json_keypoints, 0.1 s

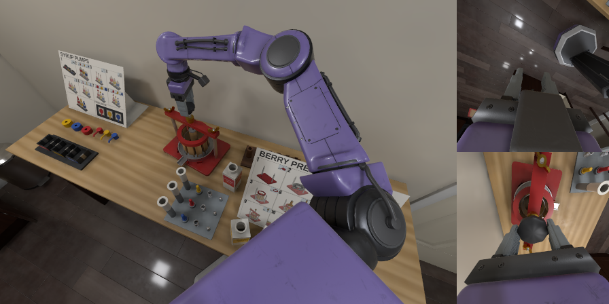R 640 -216 266, 0 0 -100, -68 73 0, 56. L 420 399 324, 0 0 -100, -64 -77 0, 42. Base. Head -34 54. Camera 111 -41 725, 48 -33 -81, -56 -83 0
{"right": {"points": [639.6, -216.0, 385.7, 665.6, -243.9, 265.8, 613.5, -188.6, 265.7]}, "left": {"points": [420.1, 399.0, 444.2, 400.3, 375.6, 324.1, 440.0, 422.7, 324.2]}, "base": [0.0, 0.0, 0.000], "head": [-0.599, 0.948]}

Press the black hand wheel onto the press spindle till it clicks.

{"right": {"points": [639.2, -216.7, 382.6, 661.7, -241.0, 262.6, 616.5, -192.9, 262.5]}, "left": {"points": [419.8, 398.9, 444.3, 400.1, 375.5, 324.3, 439.7, 422.6, 324.3]}}
